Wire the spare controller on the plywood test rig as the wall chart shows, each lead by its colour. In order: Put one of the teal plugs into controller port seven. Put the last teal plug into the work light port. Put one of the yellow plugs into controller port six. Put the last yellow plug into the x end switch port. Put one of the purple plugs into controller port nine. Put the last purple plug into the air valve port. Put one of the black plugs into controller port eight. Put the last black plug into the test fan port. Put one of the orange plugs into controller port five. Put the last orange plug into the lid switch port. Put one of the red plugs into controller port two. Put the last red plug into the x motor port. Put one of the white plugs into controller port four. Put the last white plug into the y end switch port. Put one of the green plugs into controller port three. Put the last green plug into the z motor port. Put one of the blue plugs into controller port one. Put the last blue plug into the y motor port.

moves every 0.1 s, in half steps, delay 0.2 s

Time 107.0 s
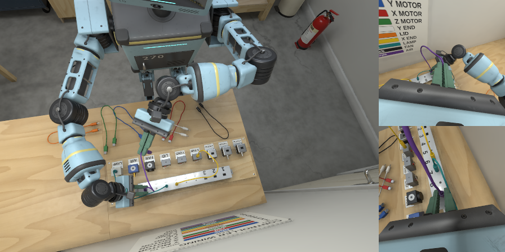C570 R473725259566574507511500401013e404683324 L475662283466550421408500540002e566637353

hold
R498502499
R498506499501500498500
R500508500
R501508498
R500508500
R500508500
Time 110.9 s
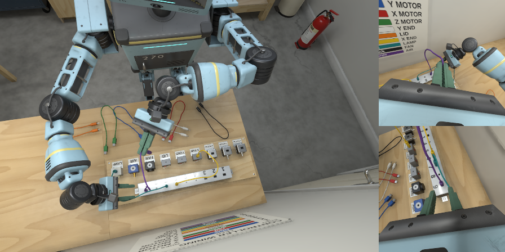C570 R459713257567574507510499401031e397677325 L475662283466550420408500540002e566636353

R504422564499514502500
R518426576500514500500e432474535
R529430581501514498500e443472533
R533434579501514498500e460474526
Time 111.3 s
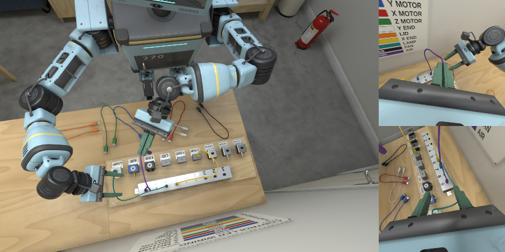C570 R454696265566575501502499400056e382672331 L475662283466550421408500540002e566637353

R533442572501512498500e471476521
R528452561501512498500
R521468544503508500500
R513478526501506498500
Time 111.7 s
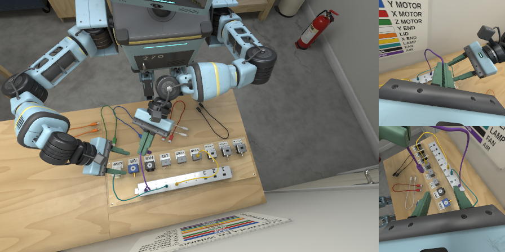C570 R460682282566575493491499400056e372666337 L475662283466550420408500540002e566636353

R506492512
hold
hold
R500500500
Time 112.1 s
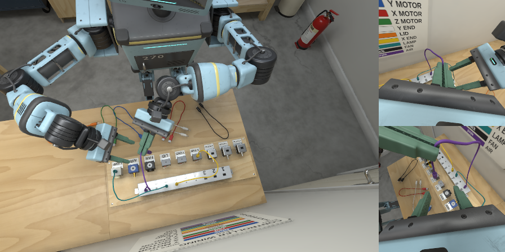C570 R463677288566574490486500401056e370664338 L475662283466550421408500540002e566637353

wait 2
R512502501504500491492
R525504503508500481484
R543510505513502475500
R557512506515502469500
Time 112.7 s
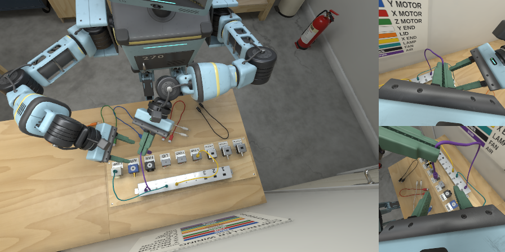C570 R464677289568573491486501401051e370664338 L475662283466550420408500540002e566637353

R558514504512500472500
R549512500508500481500
R534508497
R521506498
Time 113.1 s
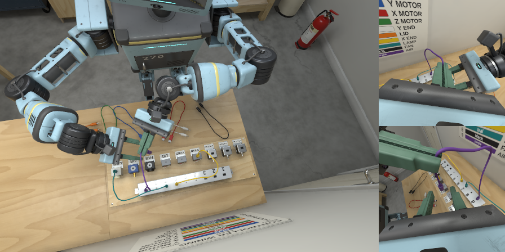C570 R474679290581558497487514402040e373671337 L475662283466550421408500540002e566637353

hold
hold
R500500500501500498500
R500500500501500498460
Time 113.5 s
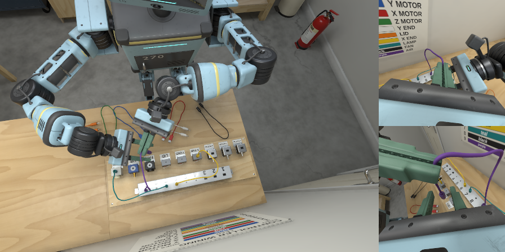C570 R480681289583555498487516402040e376673335 L475662283466550420408500540002e566637353

hold
hold
hold
hold
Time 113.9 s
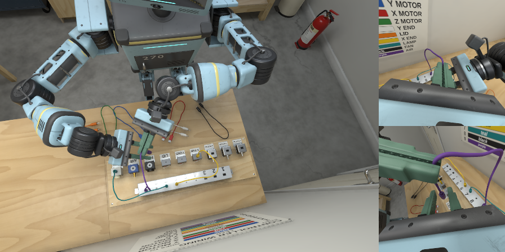C570 R480680289584555498487516402021e376673335 L475662283466550421408500540002e566637353

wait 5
L500500500499500502521
R497500500500502503500 L500498503
R486502495501510508500e488482506 L507492515504498501500
R471508492504522515500e479472512 L517486531509496501500
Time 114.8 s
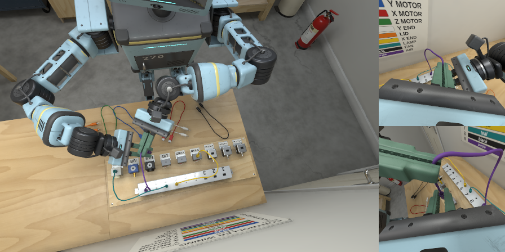C570 R479680289584555498487516402012e376673335 L475662283466550420408500540002e566637353

R452524488507536522500 L539490552515494503500
R438540484506548526500e481486516 L563502566523490506500e559486527
R441554483504556525500e469482527 L579522565530488506500e568494533
R450566484501560523500 L585540560533486506500e569504531
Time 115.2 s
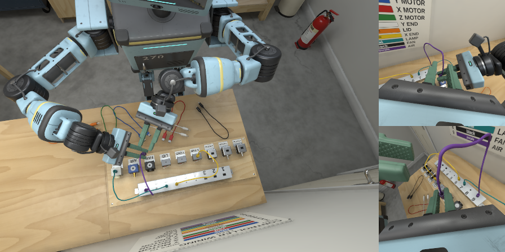C570 R473683287576564487470517406012e371669338 L479660289467554423407496537023e571635355

R459574486497560518500 L586554558534484507500
R466576486494560515500 L585554557534482504500
R472574488489562509500 L583558556534482504500
R478574490484560506500 L581562554532480503500e559520534
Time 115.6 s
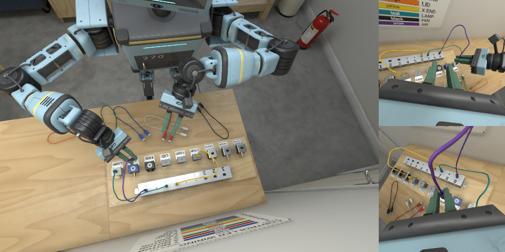C570 R462697284553575460431510428012e366667342 L496667303471569433404484525023e586636362

R481574492482554502500 L580566556533480501500
R486572492481546499500 L579568555533480501500
R492566494485532497500e521542490 L575572553532478500500
R495556497491518499500e513532495 L574574552532478500500
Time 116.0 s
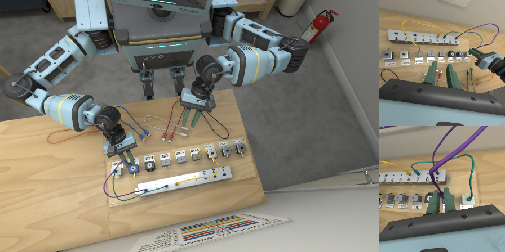C570 R457713281526571435407501464012e369674340 L514680315478582448403478506023e599640369

R497540500496508499500e508522499 L570576549530476499500
R499528502 L566584549531476497500
R500510500 L560586544529478496500
L553590539529476493500e520532517
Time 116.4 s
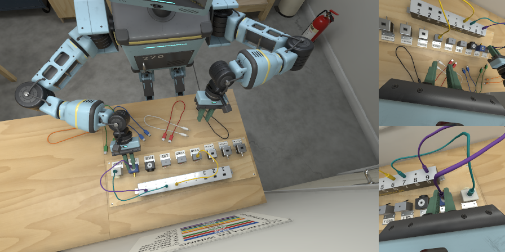C570 R456726281515566426402500480012e373682339 L530696327485592465404478485023e609648377

L546594535527476492500e511532508
L538596529526476494500e504534501
R500502500 L527594521525478493500
L517580514520482492500
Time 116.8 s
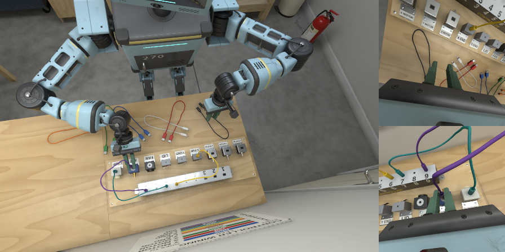C570 R456727281515565426402500480012e373682339 L542715336493598483408487464023e614656381

L509558509513486495500
L503534502508490496500
L500516500504496498500
hold
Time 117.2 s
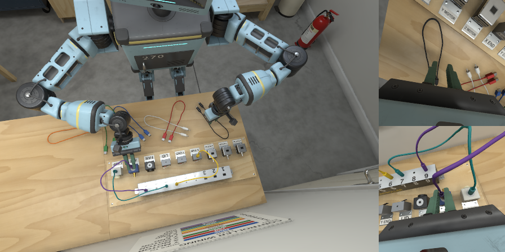C570 R456727281515566426402500480012e373682339 L546733340499600498413498450023e613663379

L500500500
hold
hold
R500504497
R499506494501500498500
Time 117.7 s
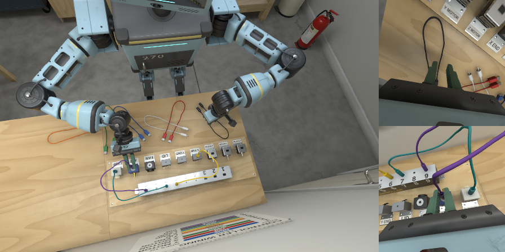C570 R456727281515566426402500480012e373682339 L546735340500600499414500448023e612664378

R501508496
R501508498
R500508500
R500508500
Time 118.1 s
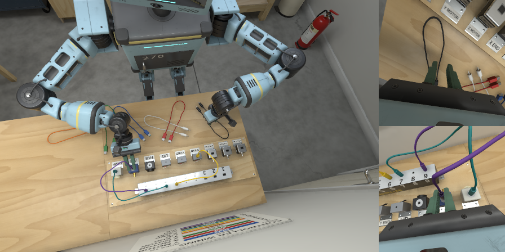C570 R456728280516566426402501480012e373683339 L546735340500600499414500448023e612664378

R500510500
R500512500
R500510500
hold
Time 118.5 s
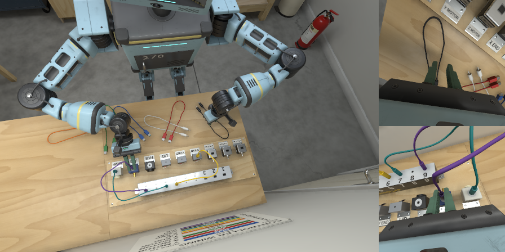C570 R456730280516565426402501480012e373683339 L546735340500600499414499449023e612664378

hold
R500512500
R498516499504500501500
R498518499
R498522499
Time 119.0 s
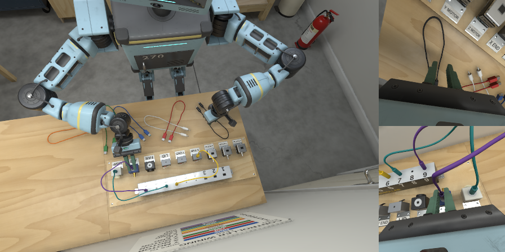C570 R456730280516565426402501480012e373684339 L546735340500600499414499448023e612664378

R500526500
R500528500
R499522502
R499520502
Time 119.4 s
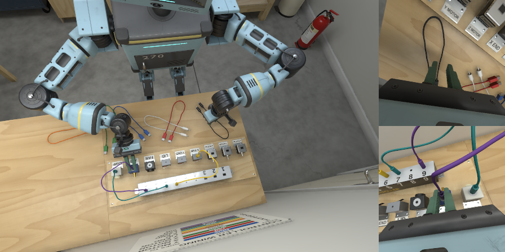C570 R456731280516565426402501480012e373685339 L546735340500600499414499449023e612664378

R499512502
R500506500504498501500
R500504500
R500504500502500501500
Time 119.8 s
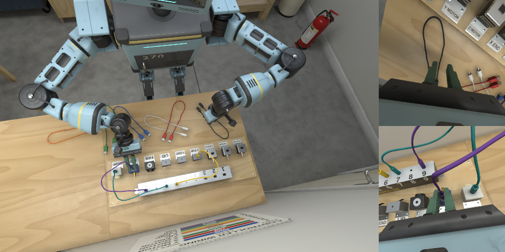C570 R456731280516566426402501480012e373685339 L546735340500600499414500448023e612664378

hold
hold
R500504500500500500518 L500510500
L502522501
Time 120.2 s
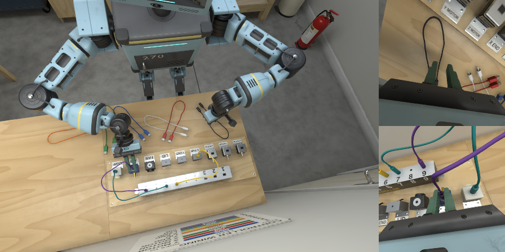C570 R456731280516566426402501479012e373685339 L546735340500600499414500449023e612664378

R498502499 L500540503
L502552501502500501500
L500554503
L500544500e493516493
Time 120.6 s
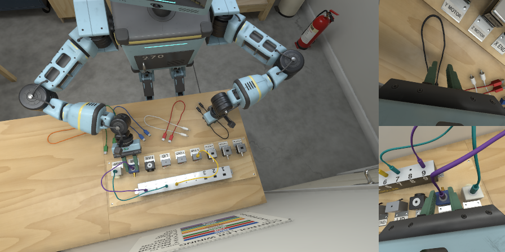C570 R456732280516566426402501479030e373685339 L546741340500600500414500448023e612666377

L500532500
L500520500500500500476
hold
hold
